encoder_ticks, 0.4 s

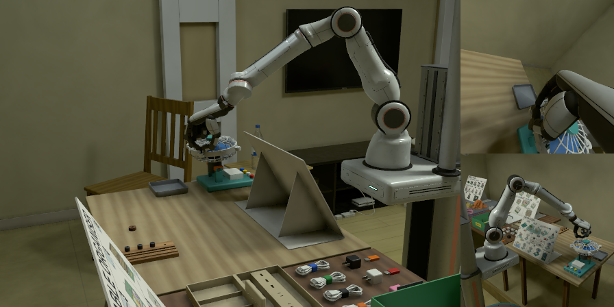R joints 25 22 104 -42 19 43, 666 -303 175, 6 -5 -100, 76 -64 8, 1, tips 25 50 154, 26 80 157, 9 64 89, -14 61 80, -31 60 73. Torso joints 583. Base. Camera 1097 1403 631, -29 -92 -26, -95 31 -1
2333,2298,3236,1567,2261,2543,1,25,50,154,26,80,157,9,64,89,-14,61,80,-31,60,73,583,0,0,2048

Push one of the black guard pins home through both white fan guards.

2333,2304,3237,1554,2254,2560,0,26,55,152,27,76,155,9,64,89,-14,61,80,-31,59,73,583,0,0,2048
